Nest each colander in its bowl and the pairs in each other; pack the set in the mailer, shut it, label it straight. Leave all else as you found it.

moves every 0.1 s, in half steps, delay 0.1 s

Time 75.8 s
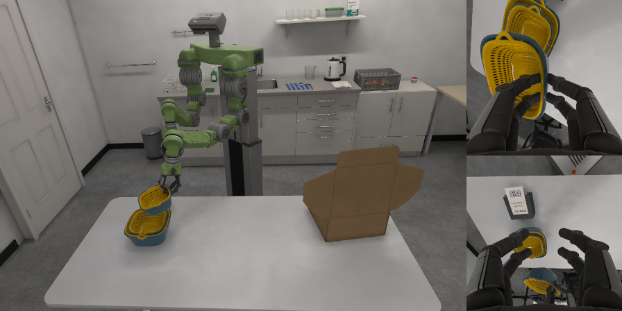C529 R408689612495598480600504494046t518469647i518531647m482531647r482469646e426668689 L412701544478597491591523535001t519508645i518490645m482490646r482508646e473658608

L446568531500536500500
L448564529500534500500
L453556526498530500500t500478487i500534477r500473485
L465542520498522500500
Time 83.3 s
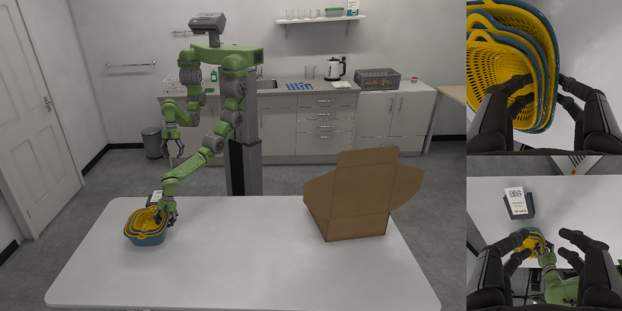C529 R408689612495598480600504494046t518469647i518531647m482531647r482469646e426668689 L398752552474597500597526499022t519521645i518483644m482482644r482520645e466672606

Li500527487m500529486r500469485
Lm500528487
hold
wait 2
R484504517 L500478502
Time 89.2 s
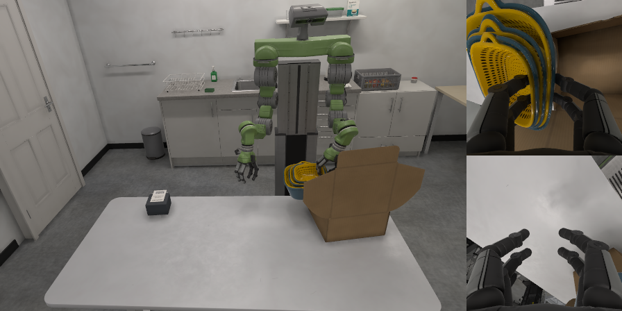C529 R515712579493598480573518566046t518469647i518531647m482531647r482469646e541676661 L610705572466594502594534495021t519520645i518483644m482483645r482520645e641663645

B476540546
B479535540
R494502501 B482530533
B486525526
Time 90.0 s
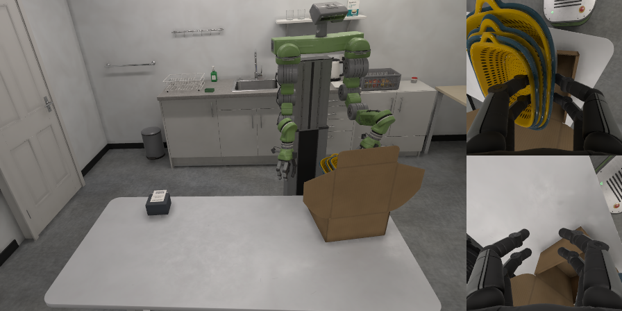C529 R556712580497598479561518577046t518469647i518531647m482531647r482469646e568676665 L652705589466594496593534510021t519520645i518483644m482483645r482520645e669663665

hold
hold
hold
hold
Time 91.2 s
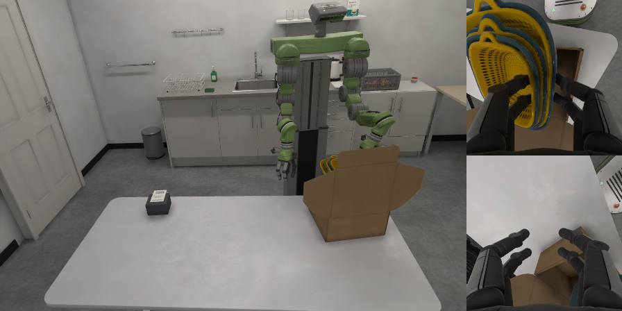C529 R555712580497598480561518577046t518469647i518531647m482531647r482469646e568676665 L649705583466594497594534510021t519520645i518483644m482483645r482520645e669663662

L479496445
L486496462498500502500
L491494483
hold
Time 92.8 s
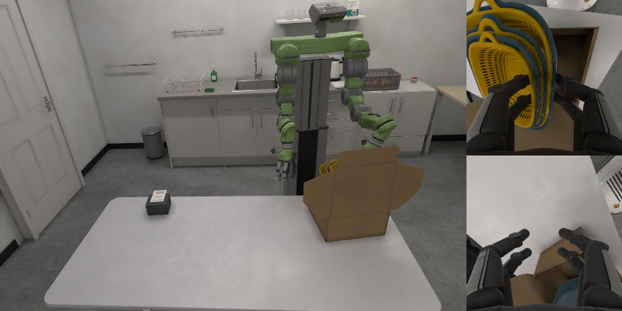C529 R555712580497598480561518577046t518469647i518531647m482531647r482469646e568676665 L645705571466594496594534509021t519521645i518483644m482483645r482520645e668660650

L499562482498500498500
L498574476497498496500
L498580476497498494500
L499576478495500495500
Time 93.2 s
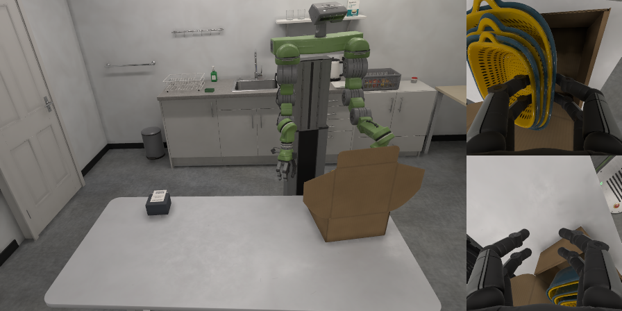C529 R555712580497598480561518577046t518469647i518531647m482531647r482469646e568676665 L645720566470595496595530510021t519521645i518484644m482483645r482520646e667663647

L498568486497500496500
L499560494497500496500
L500554498497500496500
L500550500497500496500m501527486r501471487
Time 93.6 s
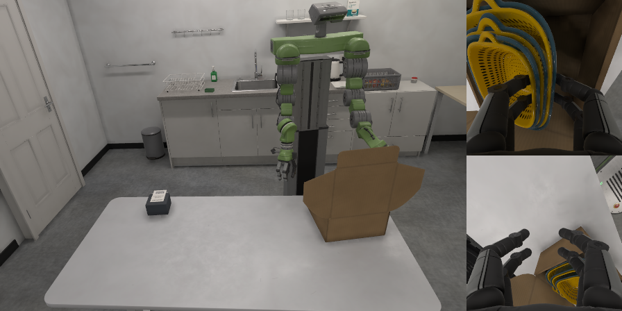C529 R555712580497598480561518577046t518469647i518531647m482531647r482469646e568676665 L645735563474597496596526509021t519521645i518484644m482483645r482520646e666666643

L500542500498498498500
L503534504500500498500
L505526503499500496500
L503522504499500496500
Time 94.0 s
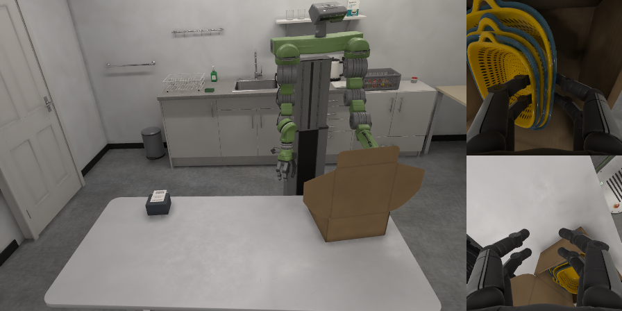C529 R555712580497598480561518577046t518469647i518531647m482531647r482469646e568676665 L645745563478597496597523509021t519521645i518484643m482483645r482520646e665667642

L503520504499500496500
L505520503499500496500t499480492i501529482m501525488r501470487
L505518503499500494500m501523489r501469486
L503516504501500494500
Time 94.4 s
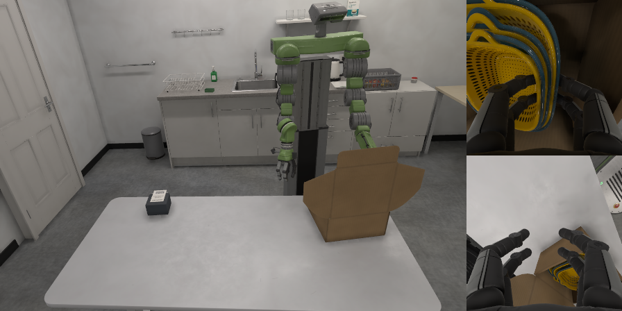C529 R556712580497598480561518577046t518469647i518531647m482531647r482469646e568676665 L646750563482598495598518509020t518523646i518487641m482486643r482522647e664668640

Lt500478491i501526485m501521491r501468485
hold
hold
R502476500500496500500t500497499i500503500m500503499r500497500 L498500502499500496500t500488496i500514494m500510497r500482494
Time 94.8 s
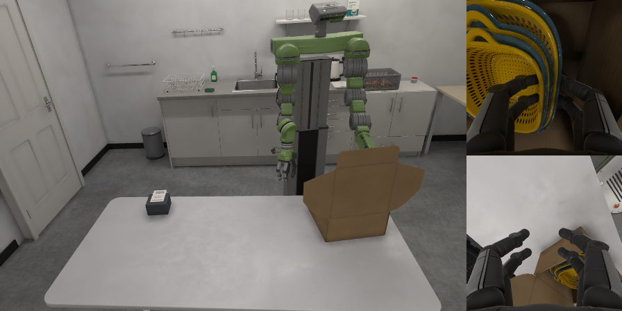C529 R556712580497598480561518577046t518469647i518531647m482531647r482469646e568676665 L646752563483598496598517509020t518523646i518487640m482486642r482522647e664668640

R501452496500490498500 Lt499500500i500501500m500501500r500499500
R502430489500484498500m500502500 Lt500501500i500499500m500499500r500501500
R502412486499480496500t500499500i500501500 L498498502t500501500i500499500m500499500r500501500
R503402483499476496500 L496498503t500501500i500499500m500498500r500501500
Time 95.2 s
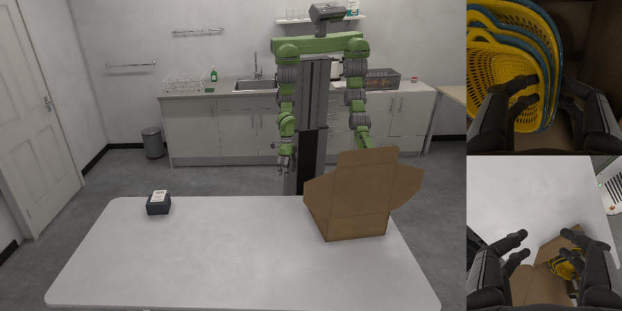C529 R556701578500598479555517582052t518466646i518534647m482534646r482467646e567672662 L646752563485599496598516509024t518526647i518485641m482485643r482525648e663667639

R505398479499474496500 Lt500502499i500498500m500498500r500501499
R509402466499472496500e490418451 L498488500t500508499i500487503m500488502r500509499e499500496
R510410450499472496500 L500476502t500510499i500485504m500485503r500511498
R514428433499470496500 L500466502t500507500i500486504m500486503r500511499
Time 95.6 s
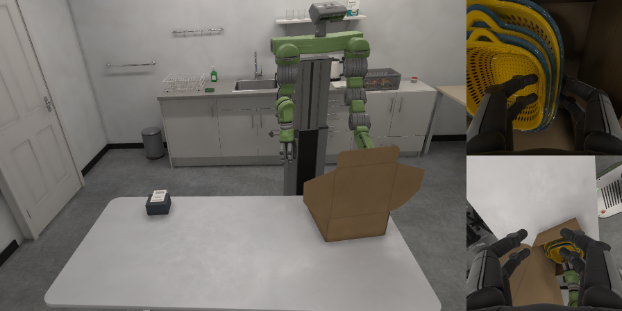C529 R557680572507598480538516591052t518466646i518534647m482534647r482467646e565658653 L645750563485599496598515509036t518531646i518479642m482479644r482530647e663668640

R517448418499470496500 L501460504t500502501i500491503m500491502r500503500
R519468406499472496500e492442410 L502452500t500499500e500498500
R521486400499472496500 L502446502t500498500i500497501r500497500
R522494399499472496500 L502430502r500498500
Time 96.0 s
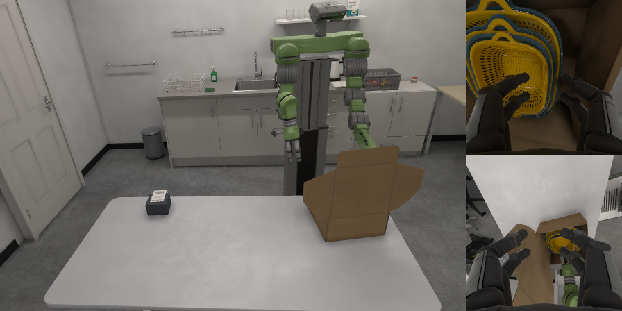C529 R561671553514598483518514597052t518466646i518534647m482534647r482467646e563643635 L645741563485599496598515509051t518535646i518468646m482467646r482536647e663668642

R522498399499472494500 L503412504500502500500m500499500
R521498405497478496500 L504398501498512500500i500499500
R519500416496484499500 L506394499497524496500
R516500435496488499500 L510390496495534495500
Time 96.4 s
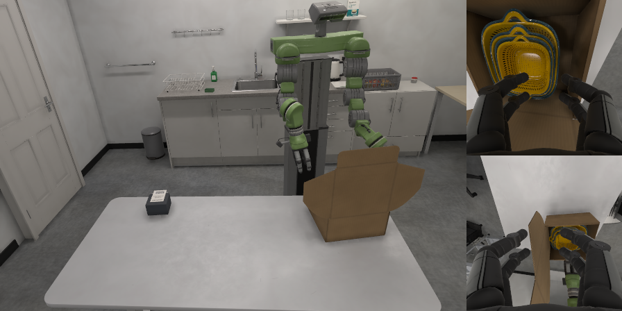C529 R566670532520597488499512599052t518466646i518534647m482534647r482467646e562632615 L646722562485599495599515504051t518534646i518467646m482467646r482534646e663665643

R511500456498492498500 L512390498495542495500
R507500479498496498500 L514390498495544495500
L514390496493544493500
L514390496493544493500
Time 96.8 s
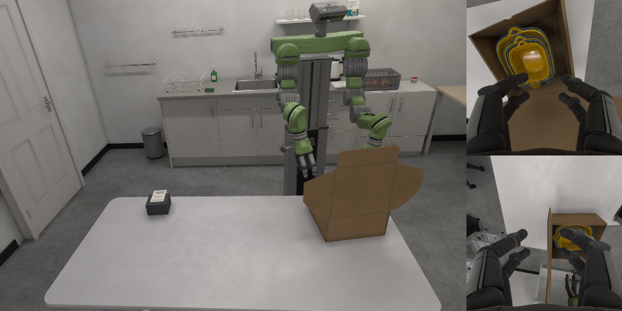C529 R568670523522597489493513599052t518466646i518534647m482534647r482467646e562624606 L648699561488599494596510474051t518534646i518466646m482466646r482534646e663657641

L515392494493546493500
L526396488493548493500
L543406479493550493500
L562424470491554495500
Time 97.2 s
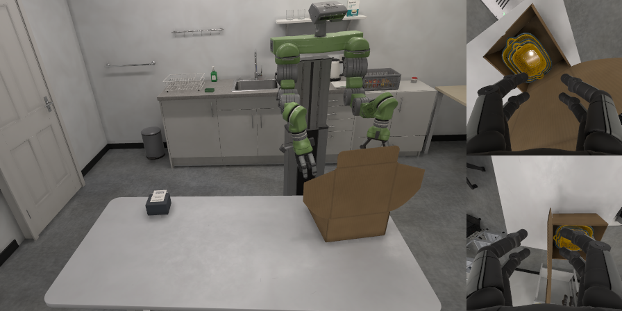C529 R568670523522597488494513599052t518466646i518534647m482534647r482467646e562625606 L653676559491599491581502442051t518534646i518466646m482466646r482534646e664645636

L577442461489554498500
L590466455488550500500
L596484452488548500500
L598496452488550500500
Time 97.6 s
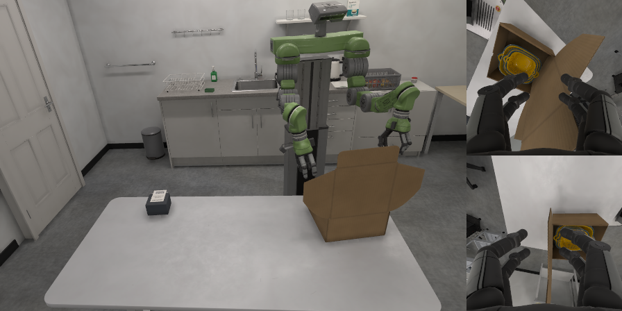C529 R568670523522597488494514599052t518466646i518534647m482534647r482467646e562625606 L672666548488598488549495413051t518534646i518466646m482466646r482534646e674637626

L596500452486550500500
L590508455488542502500
L581516461490530502500
L558520473492522501500
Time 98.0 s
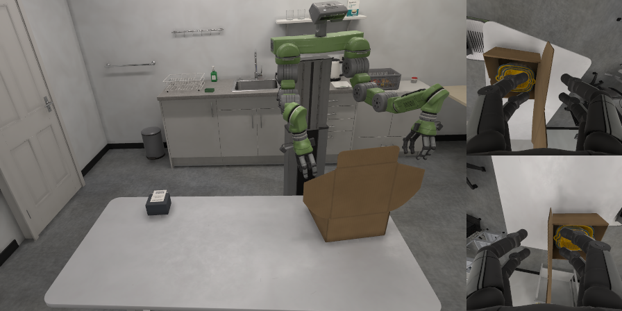C529 R568670523522597488494514599052t518466646i518534647m482534647r482467646e562625606 L692668537482597486519489402051t518534646i518466646m482466646r482534646e686633618

L538520482494516501500
L517514493496508499500
L504504501496502499500
hold
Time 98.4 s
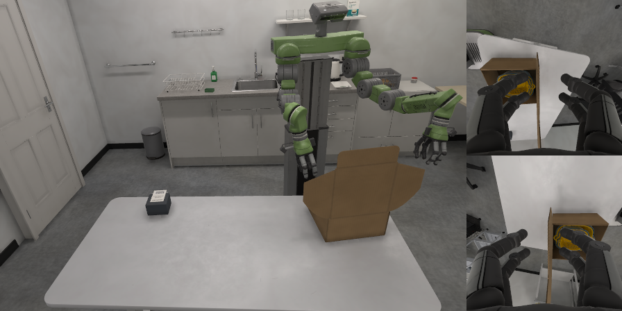C529 R568670523522597488494513599052t518466646i518534647m482534647r482467646e562625606 L697671534481597485512487401051t518534646i518466646m482466646r482534646e690631616

hold
hold
hold
L499498506
L497498509
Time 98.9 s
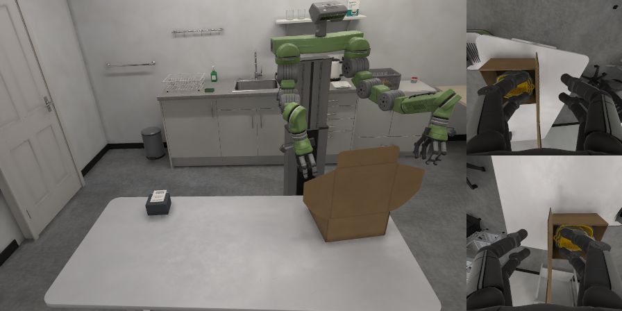C529 R568670523522597488494513599052t518466646i518534647m482534647r482467646e562625606 L697671534481597484512486402051t518534646i518466646m482466646r482534646e690632617

hold
hold
hold
R503516508t500505500i500495500m500495500r500504500 L495516507t500495500i500505500m500505500r500495500
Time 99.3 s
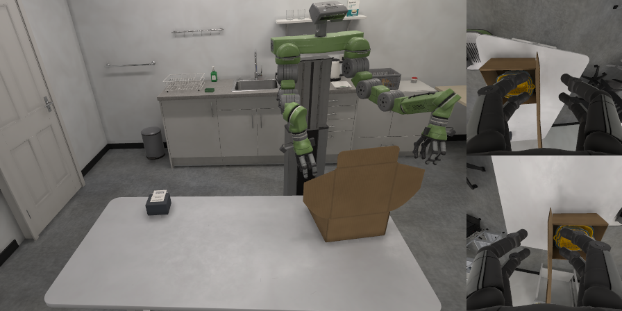C529 R568670523522597488494513599052t518466646i518534647m482534647r482467646e562625606 L697671535481597484512486402051t518534646i518466646m482466646r482534646e689632617

R507536509 L491536509
R512548510i500495500m500495500r500504500 L489548510
R511548508t500505500i500495500m500495500r500504500 L489548508t500496500i500505500m500504500r500495500
R509550507t500505500i500495500m500495500r500504500 L489548506t500496500i500505500m500504500r500495500
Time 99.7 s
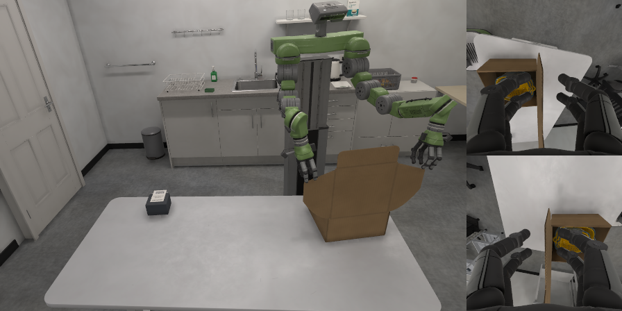C529 R570680524522597488494513599042t518471646i518529647m482529647r482471646e563632608 L695680536481597484512486402041t518529646i518471646m482471646r482529646e688639619

R509548505i500495500m500495500r500504500 L488548504t500496500m500504500r500495500
R509542505t500505500i500495500m500495500r500504500 L488542504t500496500i500505500m500504500r500495500
R507532505t500505500i500495500m500495500r500504500 L490532504t500496500i500505500m500504500r500495500
R505518505i500495500m500494500r500504500 L495518505t500496500m500504500r500495500
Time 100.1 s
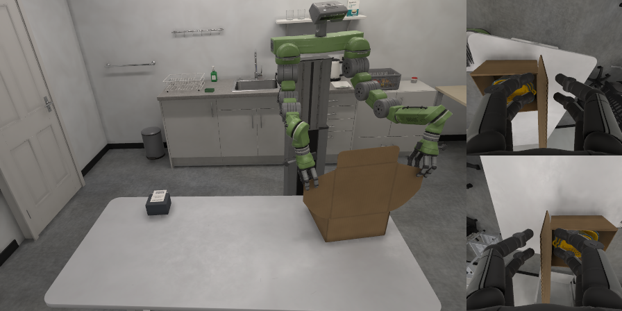C529 R572688524522597488494513599031t518477646i518524647m482524647r482475646e564636609 L693689536480597484512486402032t518524646i518476646m482475646r482524646e687642620

Rt500505500i500495500m500495500r500504500 Lt500496500i500504500m500504500r500495500
Rt500504500i500495500m500494500r500504500 Lt500496500i500504500m500504500r500495500
R501498504t500504500i500495500m500494500r500504500 Lt500496500i500504500m500504500r500495500
Rt500504500i500495500m500494500r500504500 Lt500496500i500504500m500504500r500495500
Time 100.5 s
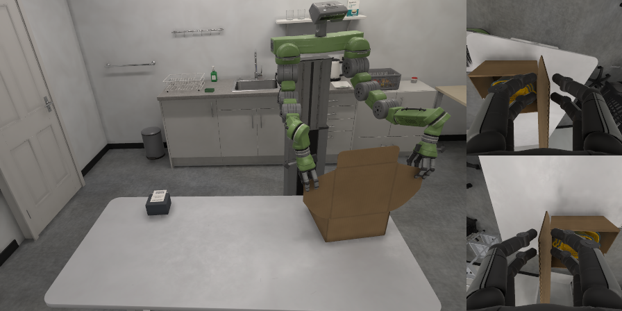C529 R572690524522597488494514599020t518482646i518518647m482517647r482479646e564638609 L692690536481597484512486402022t518519646i518481646m482480646r482518646e686644620

Rt500504500i500495500m500494500r500504500 Lt500496500i500504500m500504500r500495500
Rt500504500i500495500m500494500r500504500 Lt500496500i500504500m500504500r500495500
Rt500504500i500495500m500494500r500504500 Lt500496500i500504500m500504500r500495500
Rt500504500i500495500m500494499r500504500 Lt500496500i500505500m500504500r500495500
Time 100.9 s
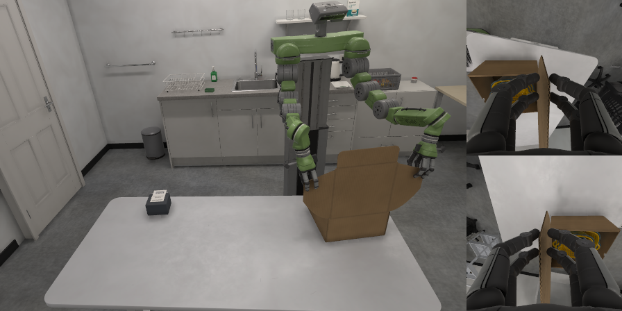C529 R572690524522597488494513599009t518487646i518512647m482511647r482484646e565638609 L692690536481597484512486402013t518514646i518485646m482484646r482513647e686644620

Rt500504500i500495500m500494499r500504500 Lt500496500i500505500m500504500r500495500
Rt500504500i500495500m500496500r500504500 Lt500496500i500505500m500504500r500495500
Rt500499500i500495500m500499500r500504500 Lt500496500i500505500m500504500r500495500
Rt500499500r500504501 Lt500496500i500505500m500504500r500500499
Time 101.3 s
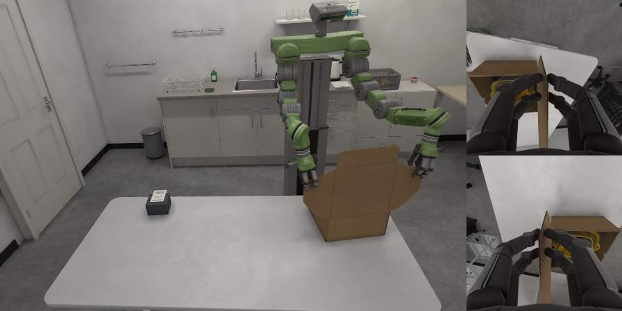C529 R572690524522597488494514599001t518490647i518507647m482507647r482489646e564638609 L692690536481597484512486402002t518509646i518491647m482489646r482508647e686644620

R500498510500508500500i500499499m500500499r500504500 L498498511502492500500t500496500i500500499m500504500r500500499
R501498518502516500500t500504499i500496498m500495498r500503499 L495498517502484500500t500501500i500500499m500504500
R502498528502524500500t500510495i500487493m500485493r500511494 L492498526502476502500t500499500i500503499m500501500r500498500
R505498534504530499500t500516493i500479489m500477488r500519490 L491498534504470501500t500493497i500512496m500509496r500490496
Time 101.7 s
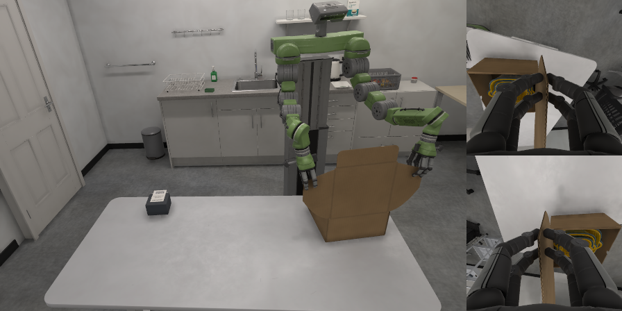C529 R572690526521597487502513599000t518489647i518506647m482507647r482491647e565640611 L692690537482597484520487403002t518509647i518491646m482491647r482509646e686645621

R506496538506534499500t500518491i500477487m500474486r500522488 L488498536504466501500t500485493i500520491m500517491r500481491
R510496537506538499500m500475486 L486498537504462501500t500481490i500524487m500523487r500476487
R512496537504538499500i500479488 L483498535505462503500
R516496536506538497500 L479498532505462505500r500478488
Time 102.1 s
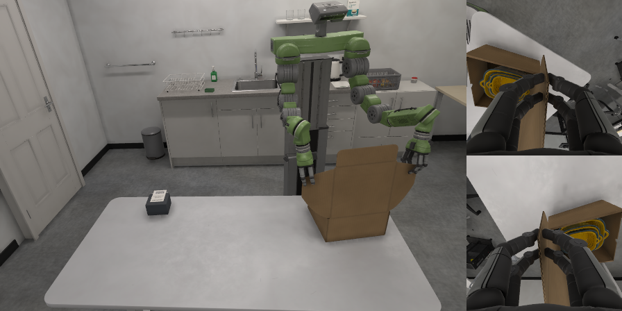C529 R573690533517597485527509596000t518490647i518503645m482505646r482492646e566646617 L690690545486597482545490411000t518508647i518495646m482493646r482506646e683653627

R518496536506538497500 L476496530505462505500
R519496533506538497500 L474496530505464503500
R521496533506538497500 L474498530505464503500
R521498533503538495500 L472498529505464503500
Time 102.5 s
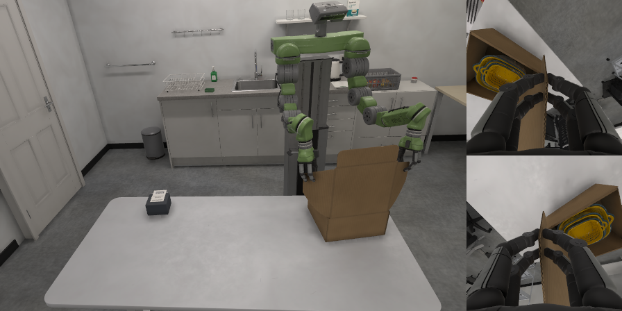C529 R576690541514598484556505583000t518490646i518503646m482505646r482492646e569653625 L685690551489598482570495429000t518507646i518494646m482493646r482506646e679658634

R523498533501536496500 L470498529503464504500
R526498534499536496500 L468500529499462504500
R528500534499538496500 L466500528497462505500
R529502532499538494500 L466502528497464505500
